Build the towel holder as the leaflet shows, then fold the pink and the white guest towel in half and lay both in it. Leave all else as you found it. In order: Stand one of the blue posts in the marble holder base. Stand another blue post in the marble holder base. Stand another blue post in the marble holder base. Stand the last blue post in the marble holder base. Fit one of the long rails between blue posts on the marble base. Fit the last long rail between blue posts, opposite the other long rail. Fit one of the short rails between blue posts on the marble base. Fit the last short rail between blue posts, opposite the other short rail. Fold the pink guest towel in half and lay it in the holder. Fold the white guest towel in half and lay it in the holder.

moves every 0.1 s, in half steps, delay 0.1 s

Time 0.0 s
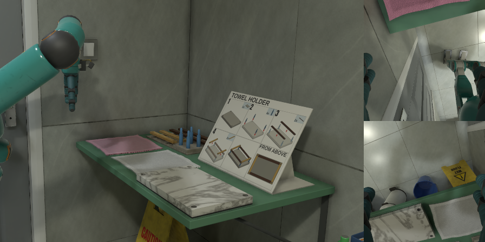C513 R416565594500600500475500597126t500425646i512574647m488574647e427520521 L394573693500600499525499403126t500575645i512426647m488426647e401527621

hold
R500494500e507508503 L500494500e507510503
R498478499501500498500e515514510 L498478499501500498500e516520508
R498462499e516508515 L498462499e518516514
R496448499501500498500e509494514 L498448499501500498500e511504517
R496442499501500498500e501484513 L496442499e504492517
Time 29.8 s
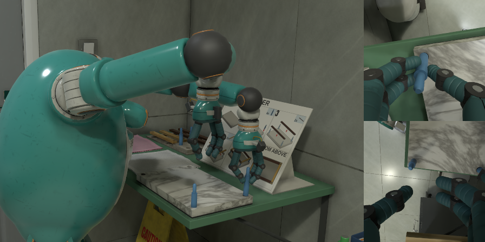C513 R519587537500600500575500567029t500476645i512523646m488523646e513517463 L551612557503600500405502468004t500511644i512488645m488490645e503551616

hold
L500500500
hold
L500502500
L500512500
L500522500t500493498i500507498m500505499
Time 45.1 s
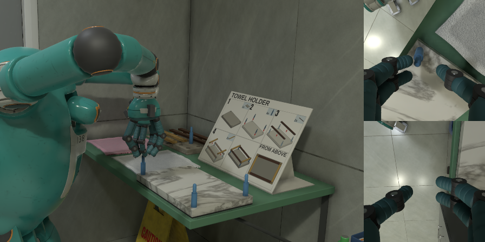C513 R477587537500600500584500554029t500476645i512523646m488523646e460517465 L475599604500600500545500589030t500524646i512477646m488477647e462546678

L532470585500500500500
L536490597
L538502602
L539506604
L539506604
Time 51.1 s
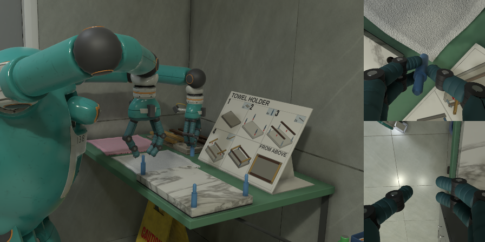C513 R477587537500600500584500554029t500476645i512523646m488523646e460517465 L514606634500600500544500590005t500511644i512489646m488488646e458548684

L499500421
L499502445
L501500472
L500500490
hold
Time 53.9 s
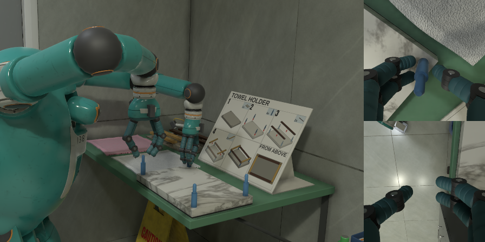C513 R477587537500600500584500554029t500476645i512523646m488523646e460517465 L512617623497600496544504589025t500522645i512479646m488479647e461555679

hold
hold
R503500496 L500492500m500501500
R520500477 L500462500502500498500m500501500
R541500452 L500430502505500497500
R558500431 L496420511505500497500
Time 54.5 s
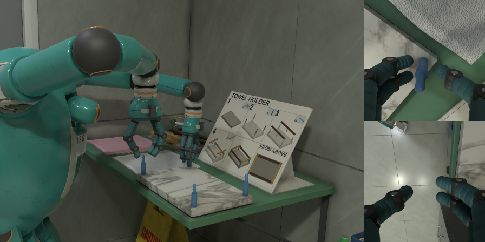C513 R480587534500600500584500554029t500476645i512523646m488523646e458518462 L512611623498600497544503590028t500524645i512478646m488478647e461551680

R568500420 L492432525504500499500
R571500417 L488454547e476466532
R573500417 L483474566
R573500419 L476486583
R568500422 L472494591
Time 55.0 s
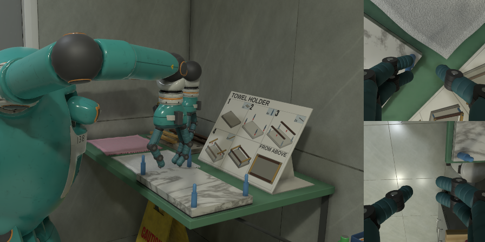C513 R499587512500600501584500554029t500476645i512523646m488523646e451521455 L508598635500600500544500590028t500524645i512478646m488478647e453544689

R556500434e495502495 L474494593
R543498452 L475494587
R523498473 L478494571
L485496552
L493498527
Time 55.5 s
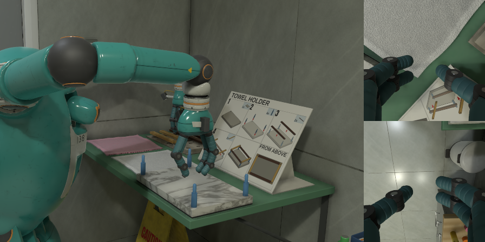C513 R510587499500600500584500554029t500476645i512523646m488523646e451522454 L502596657500600500544500590028t500524645i512478646m488478647e440540700

L499500508
hold
hold
B504500500
B516499500
R504502501 B532498500
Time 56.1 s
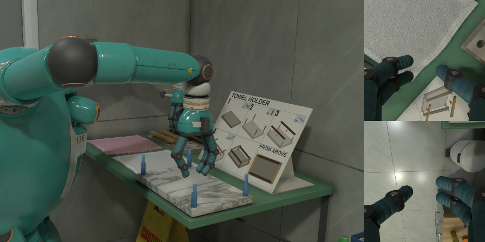C513 R510587499500600500584500554029t500476645i512523646m488523646e453521454 L502596659500600500544500590028t500524645i512478646m488478647e442540701

L510504500500500500500 B545497500
L510506500 B552497499
B550497499
B539498500
B523499500
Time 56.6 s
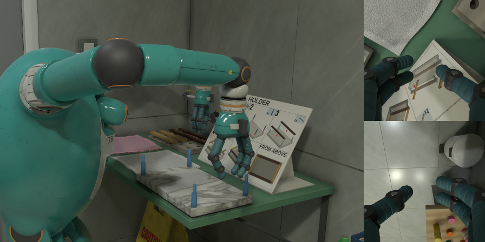C513 R536588499500600500584500554029t500476645i512523646m488523646e478522454 L528597659500600500545500590028t500524645i512478646m488478647e466540701

hold
hold
hold
hold
hold
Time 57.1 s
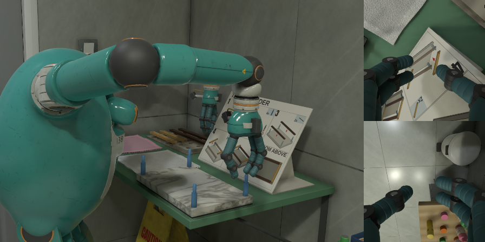C513 R538587499500600500584500554029t500476645i512523646m488523646e479521454 L530596659500600500545500590028t500524645i512478646m488478647e468540701

hold
hold
hold
hold
hold
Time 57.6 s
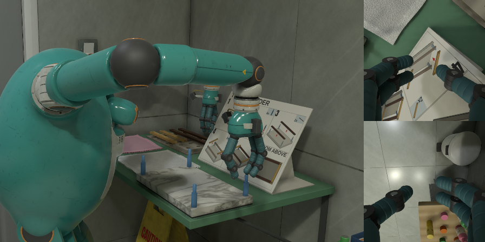C513 R539587499500600500584500554029t500476645i512523646m488523646e479521454 L531596659500600500545500590028t500524645i512478646m488478647e468540701

L492502511500484500500
L482502523500466500500
L472502536500450500500
L466502543500438500500
L466504547502432500500
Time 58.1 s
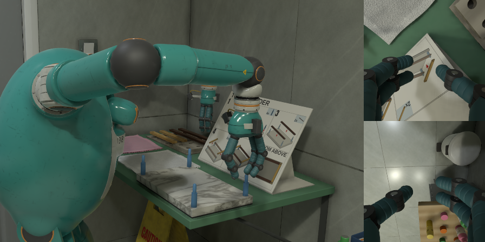C513 R539587499500600500584500554029t500476645i512523646m488523646e479522454 L526597665500600500517500598028t500524645i512478646m488478647e461538705

L466504547502432500500
L468504547500432500500
L472504546500432500500
L478504547500432500500
L484502546502432500500
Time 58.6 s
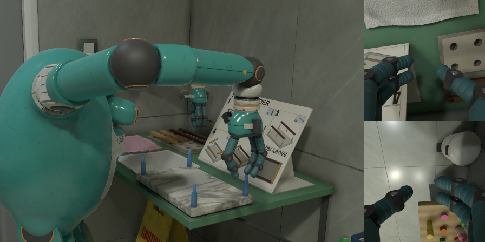C513 R539587499500600500584500554029t500476645i512523646m488523646e479522454 L518598677500600500455500589028t500524645i512478646m488478647e449534710

L492504545502432502500
L500504547500432500500
L506504548500432500500
L512504549502432500500e498494500
L521504544502434500500
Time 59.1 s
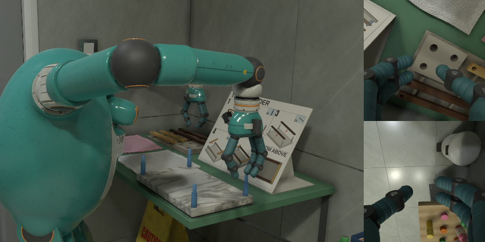C513 R539587499500600500584500554029t500476645i512523646m488523646e479522454 L517599690500600500410500544028t500524645i512478646m488478647e446533710

L527504545502432500500
L533506546500430500500
L535506546500432498500
L535506542502434498500
L534510540502434500500
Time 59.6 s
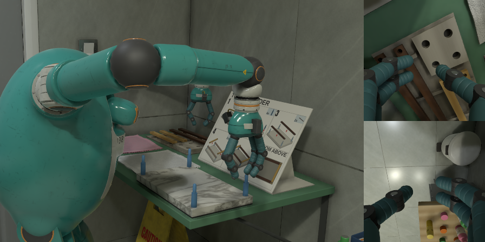C513 R539587499500600500584500554029t500476645i512523646m488523646e479522454 L526600702500600500402500482028t500524645i512478646m488478647e452536709

L529520535502442500500
L522530528502454500500
L513542518502474498500
L508548512
L503532505500500500500
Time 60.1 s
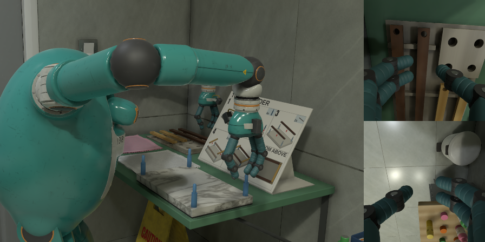C513 R539587499500600500584500554029t500476645i512523646m488523646e479522454 L532608710500600500417500445028t500524645i512478646m488478647e457542707

hold
hold
hold
L492518511500504500500
L487536520500506500500
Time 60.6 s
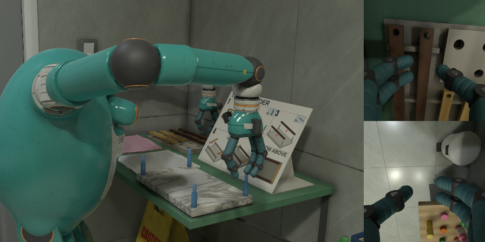C513 R539587499500600500584500554029t500476645i512523646m488523646e479521454 L532612711500600500416500446028t500524645i512478646m488478647e457543707

L489546516500504500500e496510501
L496542510
L500536502
L498530500
L500516500
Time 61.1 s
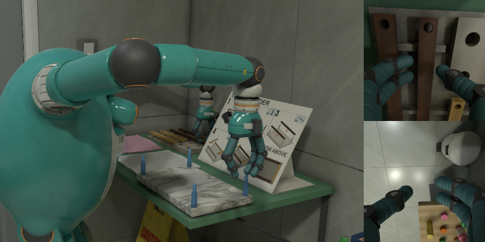C513 R539587499500600500584500554029t500476645i512523646m488523646e479521454 L530623713500600500415500447028t500524645i512478646m488478647e457547707

hold
hold
Lt500496500i500503500m500504500
Li500504500m500505500
Lt500496500i500504500m500505500
Lt500496500i500504500m500505500
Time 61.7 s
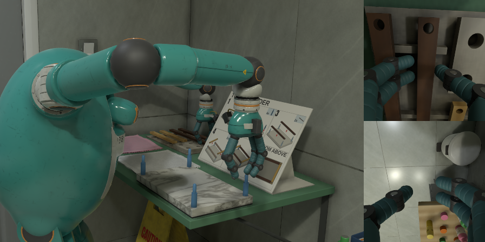C513 R539587499500600500584500554029t500476645i512523646m488523646e479521454 L530623713500600500415500447022t500520645i512480646m488482647e457547707

Lt500496500i500504500
Lt500497499i500502499m500503499
Lt500489495i500507497m500509496
Lt500482492i500513495m500514494
Lt500483493i500512496
Li500513496m500514495
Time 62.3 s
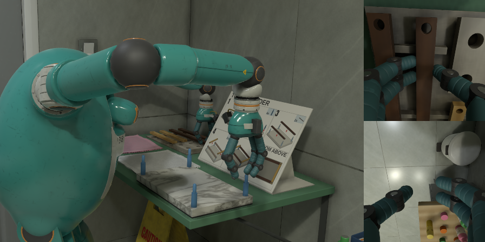C513 R539587499500600500584500554029t500476645i512523646m488523646e479521454 L530623713500600500415500447016t500517645i512483646m488484646e457547707

hold
hold
L500468500502500500500i500512496
L500434498
L497408491504500503500
L491400480505500505500t500485494i500511496m500513495
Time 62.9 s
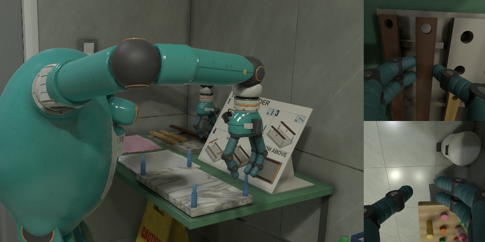C513 R539587499500600500584500554029t500476645i512523646m488523646e479521454 L530611713499600502415500447016t500517645i512484646m488484647e456542707

L483404459506500503500
L472418438504500503500
L461444420
L455470405500502502500e473470506
L452490401
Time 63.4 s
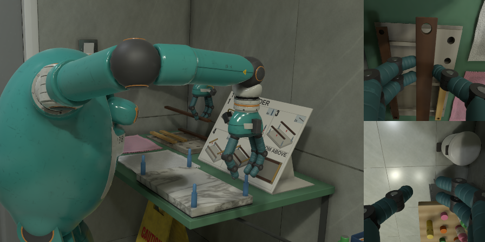C513 R539587499500600500584500554029t500476645i512523646m488523646e479521454 L521593695498600505415501448016t500518645i512484646m488484647e449532709

L452498401
L450502396
L452502399
L454502397
L457502395500500502500
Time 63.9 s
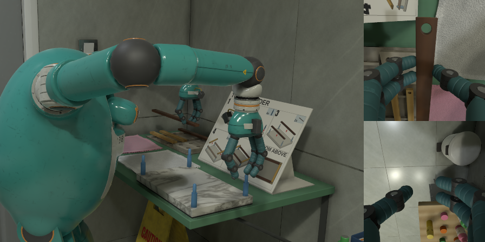C513 R539587499500600500584500554029t500476645i512523646m488523646e479521454 L508593668498600505414501448016t500518645i512484646m488484647e448530709

L461502394
L465502395e556514479
L471502392e570516471
L478502391500500502500e584522459
L484502390e592526446
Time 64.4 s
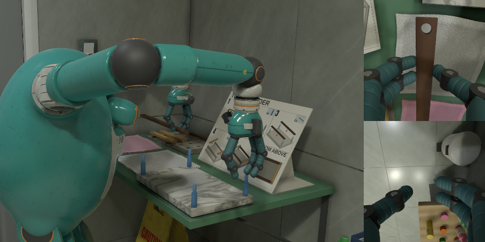C513 R539587499500600500584500554029t500476645i512523646m488523646e479522454 L499593639498600505414501448016t500517645i512484646m488484647e465535702

L488502389e594524435
L495504388e594522421
L501502387
L507502388500502500500
L512502391
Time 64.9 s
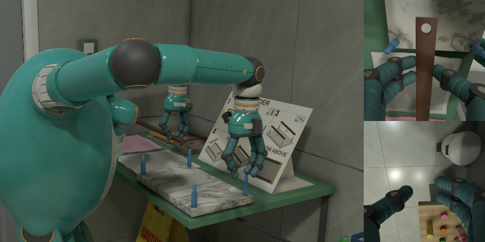C513 R539587499500600500584500554029t500476645i512523646m488523646e479522454 L498594608497600505414500449016t500517645i512484646m488484647e490541680

L519502390
L522502390
L526502391
L530502392
L532502392
